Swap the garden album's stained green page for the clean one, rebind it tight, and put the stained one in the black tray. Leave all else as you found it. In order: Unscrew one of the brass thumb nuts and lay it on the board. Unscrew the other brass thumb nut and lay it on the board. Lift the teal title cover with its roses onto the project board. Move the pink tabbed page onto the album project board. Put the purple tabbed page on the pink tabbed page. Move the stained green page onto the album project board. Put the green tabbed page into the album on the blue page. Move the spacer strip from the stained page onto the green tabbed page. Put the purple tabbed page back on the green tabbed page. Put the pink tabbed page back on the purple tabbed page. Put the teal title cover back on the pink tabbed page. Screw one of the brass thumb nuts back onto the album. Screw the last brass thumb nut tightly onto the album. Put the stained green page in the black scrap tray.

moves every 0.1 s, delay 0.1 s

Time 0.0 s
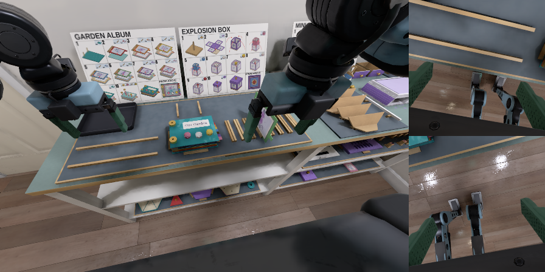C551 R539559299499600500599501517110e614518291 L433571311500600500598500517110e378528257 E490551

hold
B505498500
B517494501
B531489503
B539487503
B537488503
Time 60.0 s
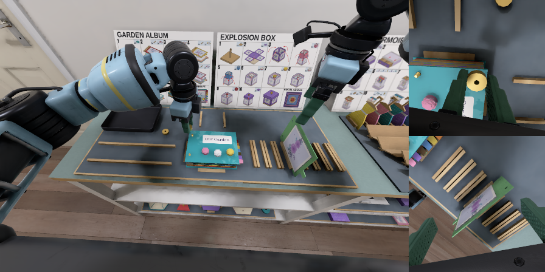C551 R567559321500600500555500584110e621523270 L487589332500600500530500595024e418547299 E503551

L479508515500548500500e486498496
L482516513500543500500
L485525511500534500500
L491528506500522500500
L496523502
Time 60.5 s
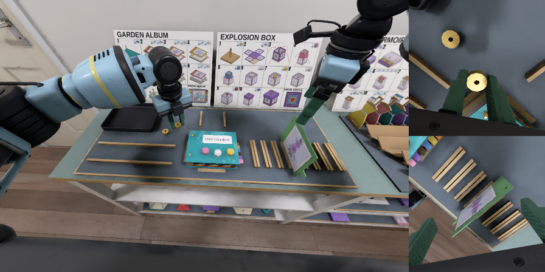C551 R567559321500600500555500584110e621522270 L476596340500600501590499544024e411546297 E503551

L499516501
L500511500500500500500
L501507500
L501505500
L500503500
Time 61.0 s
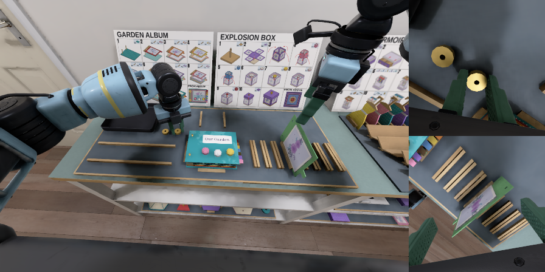C551 R567559321500600500555500584110e621522270 L476604340500600500593499537024e411551297 E503551

hold
hold
L500500499500500500510
L500500499500500500509
R500500500500500500460 L500500500
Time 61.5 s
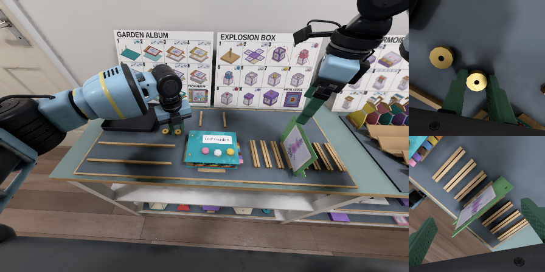C551 R567559321500600500555500584110e621522270 L476605340500600501593499537033e411551297 E503551

R495502499500498500460 L500495500
R487506498500494500460 L500488500
R477514497500489500461e491502509 L500481501
R468525496500485500500e486505514 L500475501
R463531495500483500500e483510517 L501472498500507500500
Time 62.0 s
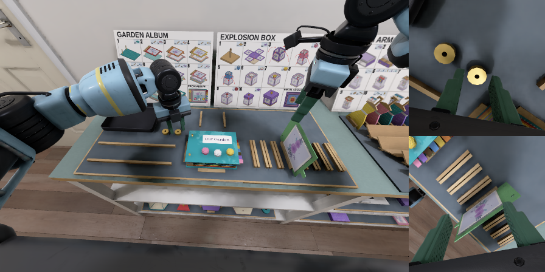C551 R561562321500600500547500588060e618523272 L475600340500600501593499537033e411549297 E503551

R462531494500483500500e481512518 L503472493500518500540
R462532494500483500500e480511518 L504479488500531500540
R462533494500483500500 L506491484500544501540e499492500
R467533496500485500500 L507499482499550501540e498496499
R475533497500488500500 L507500481499552500527e498499499
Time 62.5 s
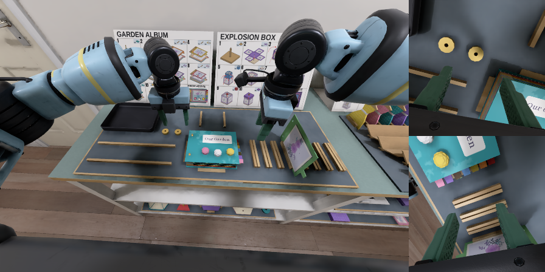C551 R542578318501600500520500598050e608529282 L477588337501600501600499503063e410543297 E503551

R485525498500493501500 L507501481499552500500e497500499
R494511499 L507500481500552500500
L507500481500553500500
L507500481500552500500
L506501483499545500500
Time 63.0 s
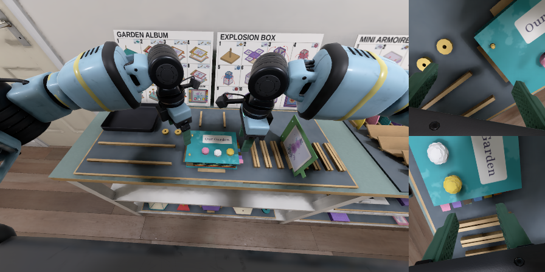C551 R533590317500600500505500600050e603534285 L481589325500600501548500412097e409543297 E503551

L505502487499535500500e500499500
L503502493500521500500
L501501497500508500500
hold
hold
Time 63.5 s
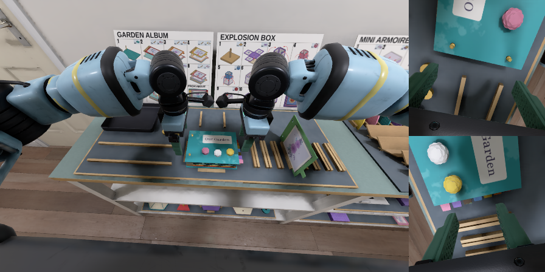C551 R533590317500600500505500600050e603534285 L483590319500600500495500400097e409543297 E503551

L500501501
R501504501 L500505501
R501509501 L500511500
R501514501 L501514500
R501516502 L501514501
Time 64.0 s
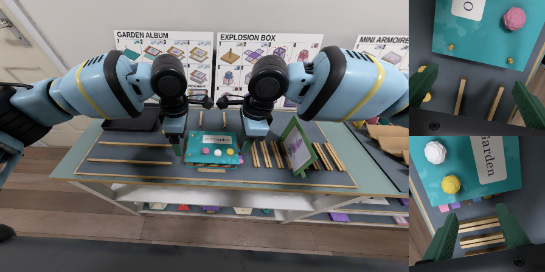C551 R533592317500600500505500600050e603535285 L483592319500600500495500400097e409545297 E503551

R501514501 L500512501
R500510500500501500500 L500509500
R499506500 L501505500
R497504500 L503503500
R496502500 L504501500
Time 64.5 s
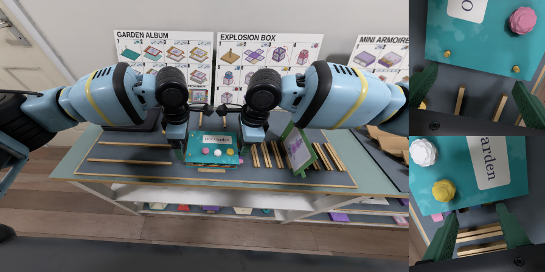C551 R533598317500600500506500600050e603538285 L484598320500600500495500400097e409548297 E503551

R496500500 L504500499
R497499500 L503500499
R497500500 L503500500
hold
hold
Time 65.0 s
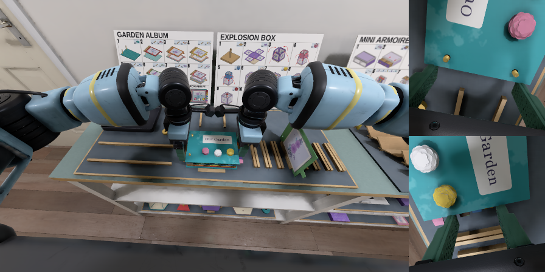C551 R532599318501600500506500600050e602539286 L485598320500600500495500400097e411548297 E503551

R497495500 L503496500
R497491500 L503491500
R497485500 L503485499
R497482502 L503482501
R497483510 L504483509
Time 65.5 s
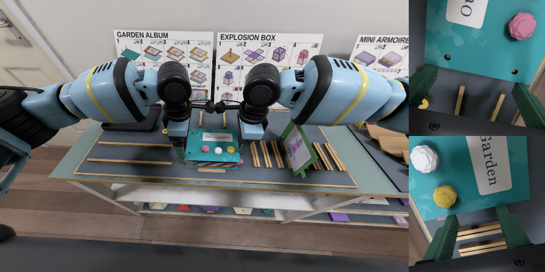C551 R532594318501600500506500600050e602537286 L485594320499600500495500400097e411546297 E503551

R498486520500500501500 L504487520
R498492533 L505492532e512490504
R498497542 L505496542e518493505
R498499546 L505499546e523497506
R498500546 L505500546e526498506
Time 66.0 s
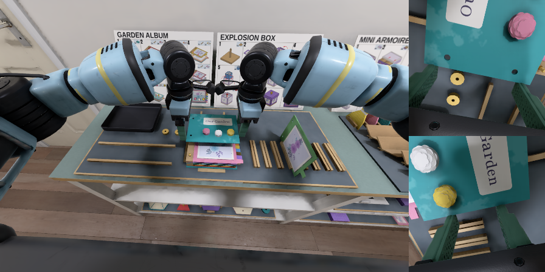C551 R533590333501600499505501600050e596535289 L485589335499600499495499400097e416542299 E503551

R498504546 L505504546501500499500e529499505
R498509545 L506509544e534501505
R498520537 L505520536e532507504
R498528527 L505528526
R497526514 L504525514
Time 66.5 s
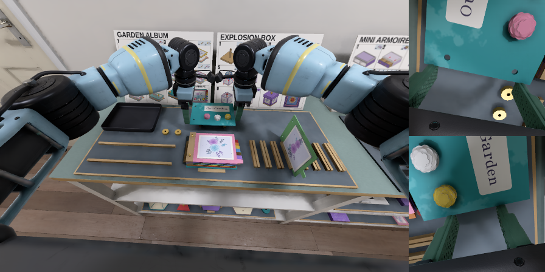C551 R534597355501600499505501600050e580538294 L486596358499600499495499400097e432543302 E503551

R496518505 L504518504
R496512501 L504512500
R496509500 L504509499
R496506500 L504506499
R496503500 L504504499
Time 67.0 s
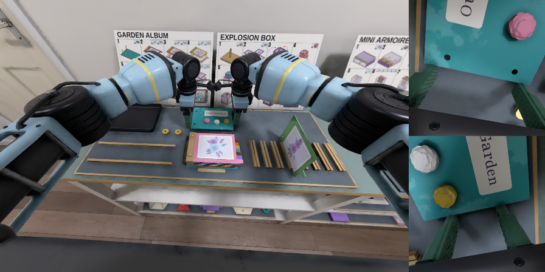C551 R534605358501600499505500600050e576544294 L486604360499600500496500400097e436548302 E503551

hold
R496500500
hold
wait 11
R501500499 L499500500
R505499499 L495499500
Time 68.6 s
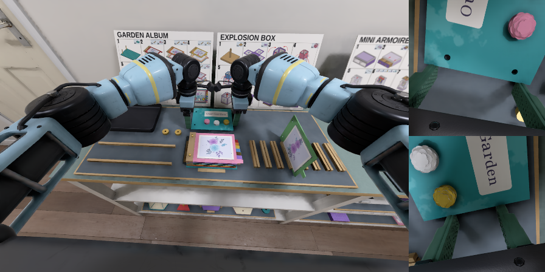C551 R534606358501600500505500600050e576544294 L486605360499600500496500400097e436548302 E503551

R506494500 L495494500
R502488500 L498488500
R500482500e501487500 L499483500
R499478499 L498478499
R492472491 L493472492500496500500
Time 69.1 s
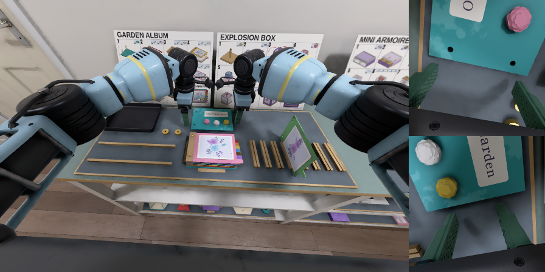C551 R536601358500600500506500600050e578542294 L485600360500600500495500400097e434546302 E503551

R482471480500500500540 L486471482500491500500e470485498
R471480469500500500540 L476480471500485500500
R463492460500500500540 L469492463500481500500
R460499456500500500540e497496501 L466495461499480500500
R460500456499500500527e493496501 L466492460499480500500
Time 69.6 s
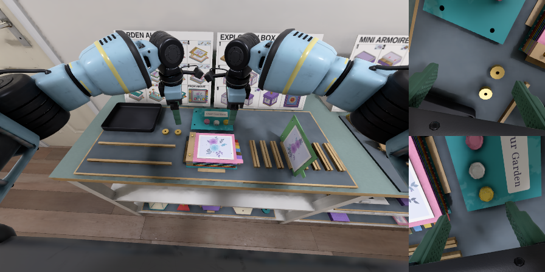C551 R524590345500600501506499600080e581536294 L475589348500600501516501401097e415541299 E503551

R459499456e487496502 L466490459499479500500
R461500457 L466489459499479500500
R468502465 L466490460499479500500
R478505475 L467492461499480500500
R488504487 L474496468499484500500e470496477
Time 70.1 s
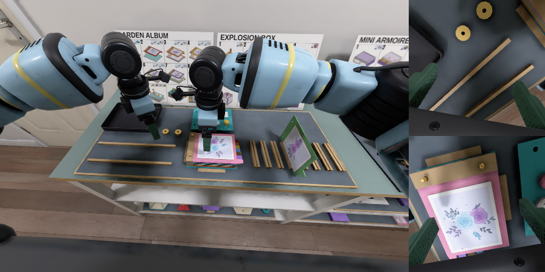C551 R503590323500600500506500600107e574534295 L457584327500600501552501415097e390541288 E503551

L482501477499488500500
L491502488499493500500
hold
L499500500
hold
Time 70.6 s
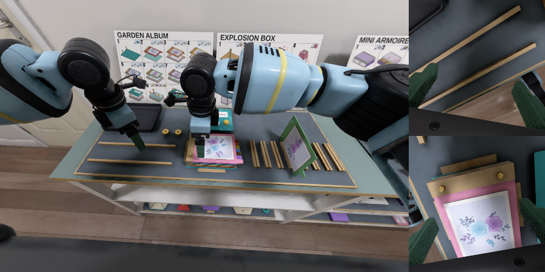C551 R500591319500600500506500600107e572535295 L448583316500600501567500426097e380541280 E503551

L500500500
hold
R500501500
R500505500
R499511500
R499515500
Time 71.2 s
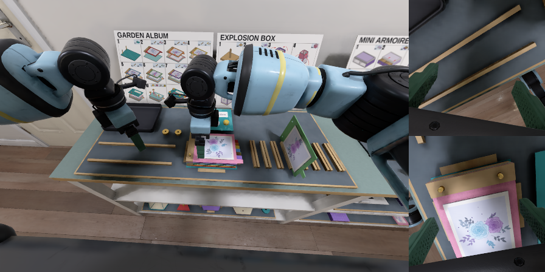C551 R500593319500600500506500600107e572536295 L448583316500600500567500426097e380541280 E503551

R499516500
R500512500
R500507500
R500503500
hold
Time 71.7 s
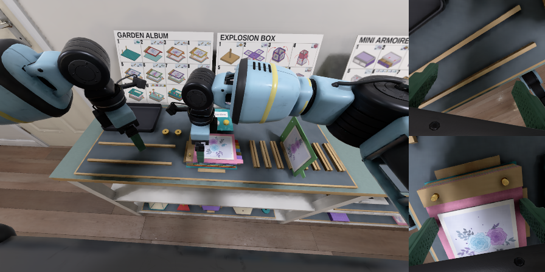C551 R500599319500600500506500600107e572539295 L448583316500600500567500426097e380541280 E503551

R500500500500500500475
hold
hold
hold
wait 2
R500495500
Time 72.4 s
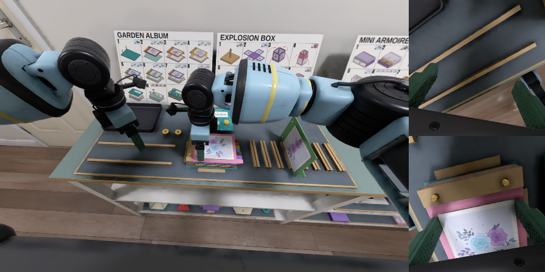C551 R500599319500600500506500600095e572540295 L448583316500600500567500426097e380541280 E503551

R500489500
R500483500
R502480503
R511485516e505489499
R522492532e508494499
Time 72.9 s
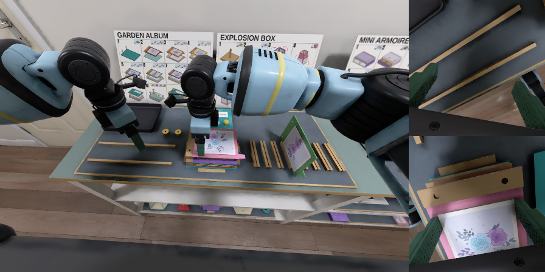C551 R500591321500600500505500600095e572536295 L448583316500600500567500426097e381541280 E503551

R534496548e511498498
R544499557
R549500555
R549501547
R548500538
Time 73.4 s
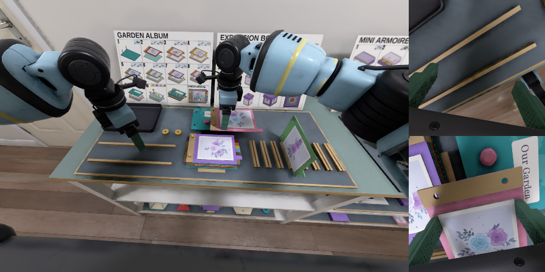C551 R522590347500600499506501600095e577536294 L448583316500600500567500426097e380541280 E503551

R547501529
R547506519e518502496
R545513510e524502493
R537522504
R526528500
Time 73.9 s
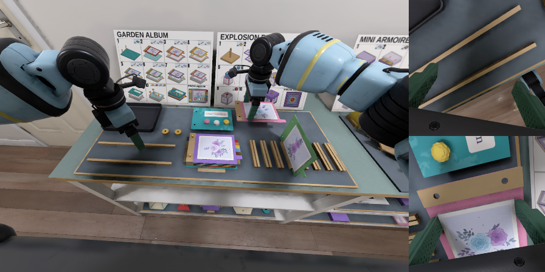C551 R548594358500600500506500600095e585537293 L448583316500600500567500426097e380541280 E503551

R513526498
R503518499
R500512500
R499509500
R500506500
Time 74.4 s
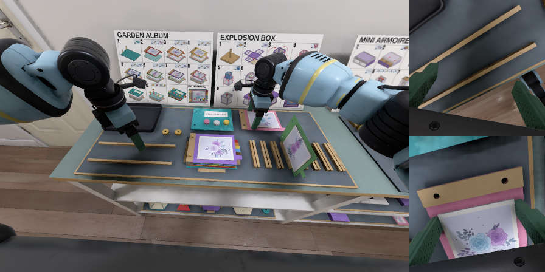C551 R553605358500600500506500600095e590543291 L448583316500600500567500426097e381541280 E503551

R500504500
hold
hold
hold
R500500500500500500512
hold
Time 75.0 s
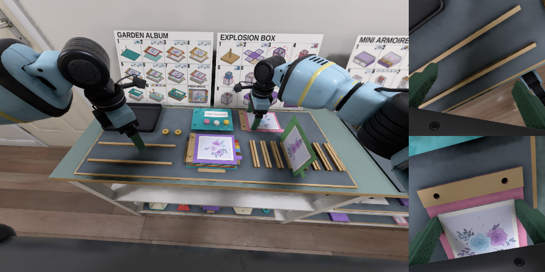C551 R553607358500600500506500600095e589544291 L448583316500600500567500426097e380541280 E503551

hold
hold
R500496500
R500488500
R495478497
R487471490
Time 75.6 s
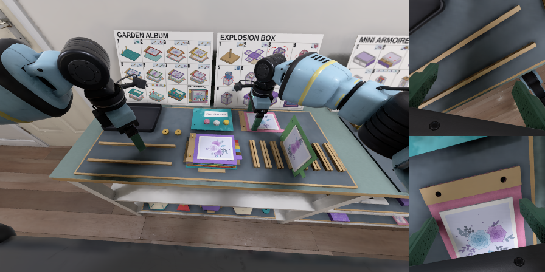C551 R553604358500600500506500600107e590543291 L448583316500600500567500426097e380540280 E503551

R477470482e504482498
R468474476
R462483472500500500500
R460493470
R460498470
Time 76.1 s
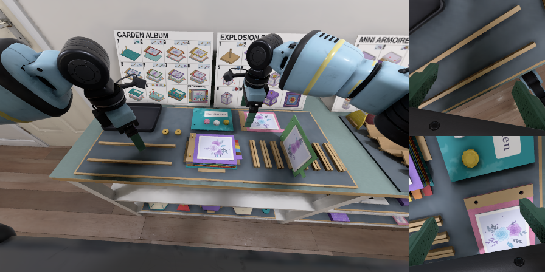C551 R539590348500600500506500600107e590536291 L448583316500600500567500426097e380540280 E503551

R460500471e487498504
R460500471e485497504
R460500471e481498505
R460500470e479499505
R461501470e476498505
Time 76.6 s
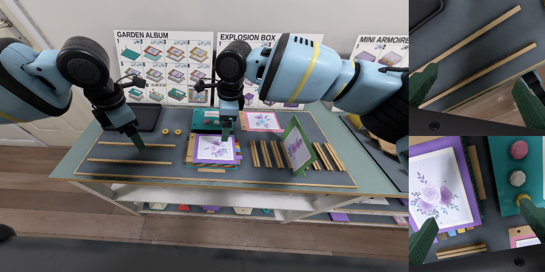C551 R516590332500600501506499600107e583535293 L448583316500600500567500426097e380540280 E503551

R465501474
R473503480
R484504487
R494502495
hold
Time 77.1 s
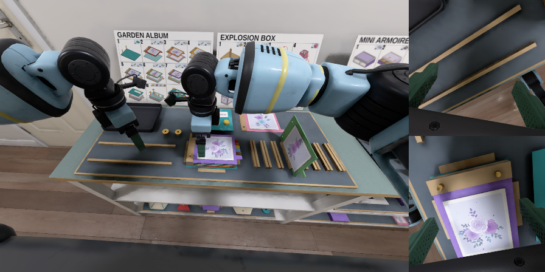C551 R500591319500600500506500600107e573535295 L448583316500600500567500426097e381540280 E503551

hold
R500506500
R500513501
R500517501
R500517500
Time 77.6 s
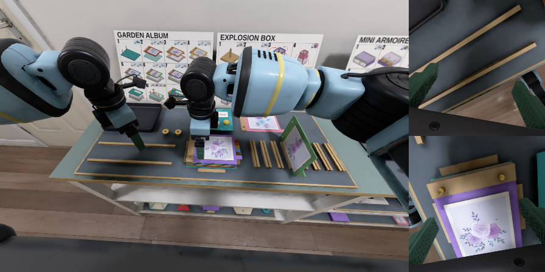C551 R500594319500600500506500600107e572537295 L448583316500600500567500426097e380541280 E503551

R500514500
R500509500
hold
R500501500
R500500501500500500475
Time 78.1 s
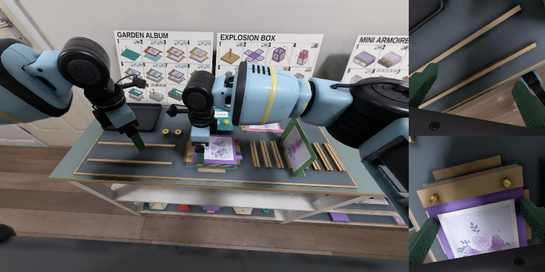C551 R500600319500600500506500600107e572540295 L448583316500600500567500426097e380540280 E503551

hold
hold
hold
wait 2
R500497500
R500494500
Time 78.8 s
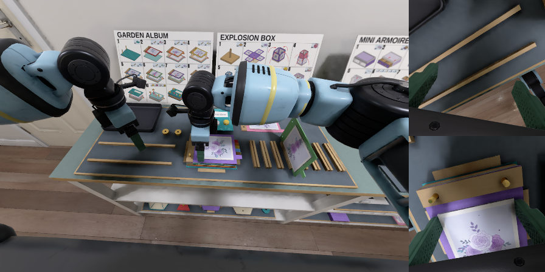C551 R500600320500600500506500600095e572540295 L448583316500600500567500426097e380540280 E503551

R500491500
R500488500
R500483500e499487500
R502481503
R510486516
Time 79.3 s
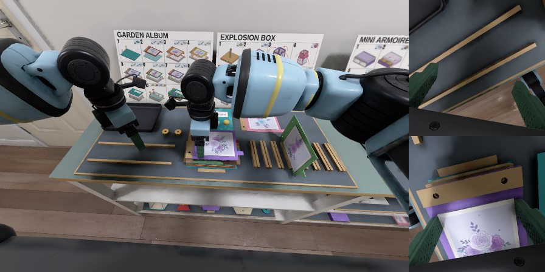C551 R500593320500600500506500600095e572536295 L448583316500600500567500426097e380540280 E503551

R521492532
R535497548
R545499557
R548500554e510501498
R548500547e508498498
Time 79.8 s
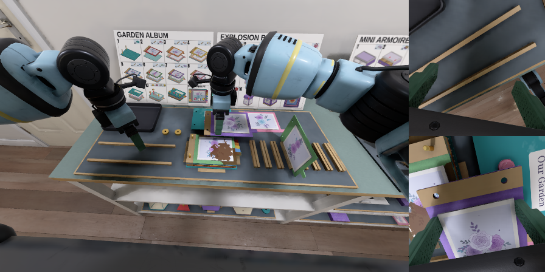C551 R514590339500600499506501600095e576536294 L448583316500600500567500426097e380540280 E503551

R548499538e509499498
R548500529e512501498
R548504519e518502496
R545508511e522503494
R536518504
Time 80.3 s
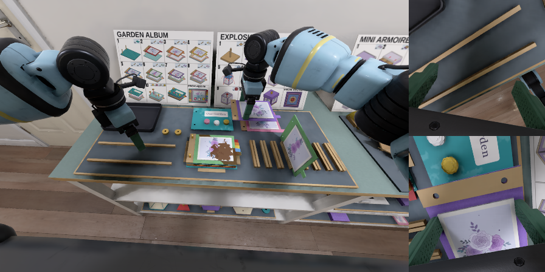C551 R543591358500600500506500600095e583536293 L448583316500600500567500426097e380541280 E503551

R525529499
R513526499
R504518500
R500512500
R499509499
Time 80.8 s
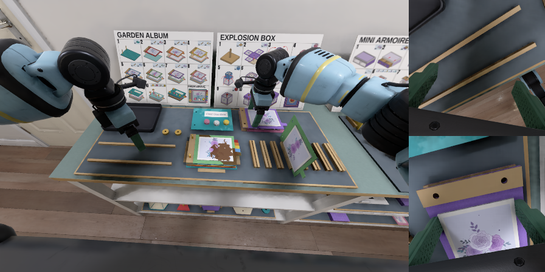C551 R553603358500600500506500600095e590542291 L448583316500600500567500426097e380541280 E503551

R500506500
R500503500
R500501500
hold
R500500500
hold
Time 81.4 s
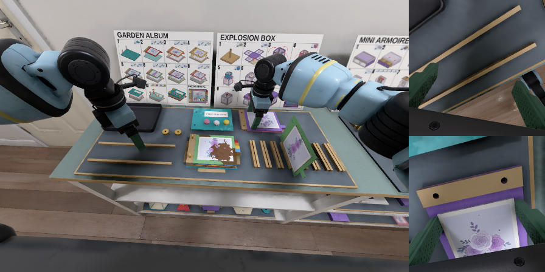C551 R553605358500600500506500600095e590544291 L448583316500600500567500426097e380541280 E503551

R500500500500500500512
hold
hold
hold
R500499500 L502500500500501500510
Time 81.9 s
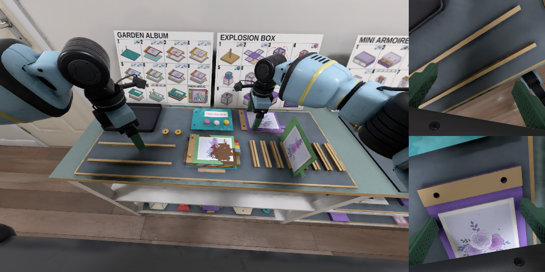C551 R553605358500600500506500600107e590544291 L448583316500600500567500426097e380541280 E503551

R500493500 L512498501500506500500
R500485500 L525496502500511500500
R500478500 L541498503500518500500
R500474500 L553503503500523500500
R500472500e500483500 L558507503500525500500e547500528
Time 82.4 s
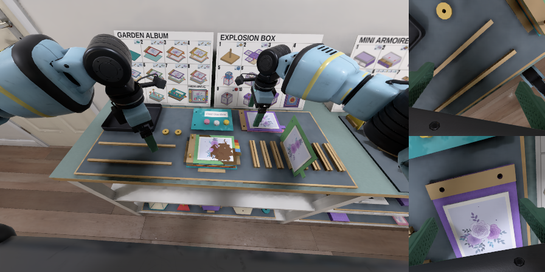C551 R553598358500600500506500600107e590541291 L462582317500600500550500413107e389541286 E503551

R501471498500501500500 L558508503500526500500e549500525
R504469490500509500500 L558509503500526500500e550502521
R508467481500518500460 L556511502500524500500e551504517
R514466470500529500460 L546512502500520499500e542505511
R518468461499537500460 L532513501500514499500
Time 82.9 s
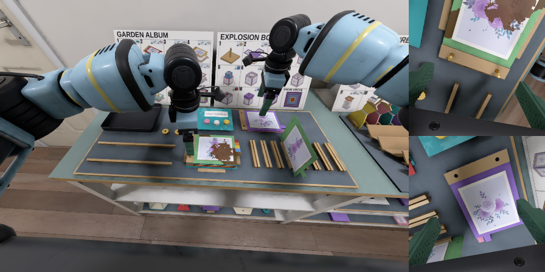C551 R554582354500600500519500598100e595532289 L490586318499600500509500400107e416541299 E503551

R519477458499540501460 L516508501501507499500
R519489457499541500469e537493474
R519497457499542500500 L500500501
R519499457499542500500 L500500500500500500500
R519500457499541501500
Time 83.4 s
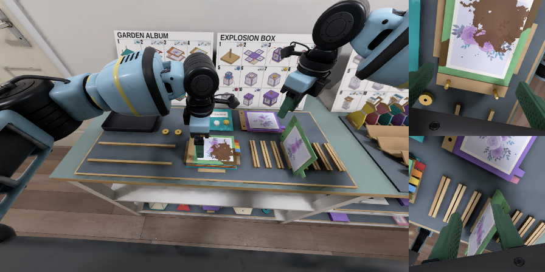C551 R565572329500600501585499552041e616527275 L499590319500600500495500400107e424543301 E503551

R519500458499540501500e529500469 L500500500
R515501466499533500500e522498474
R510501476499523500500
R505501487499512500500
R502501496
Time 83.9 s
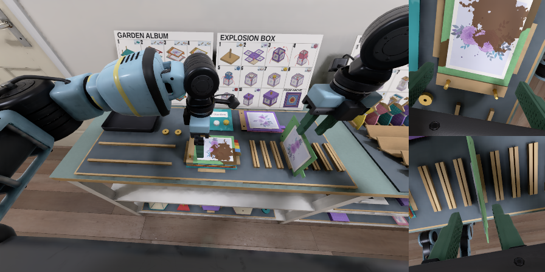C551 R573572311500600500600500496041e629527261 L499590319500600500495500400107e424543301 E503551

R500501500500501500500
hold
R500500500
hold
L500501500
L500507500
L500514500
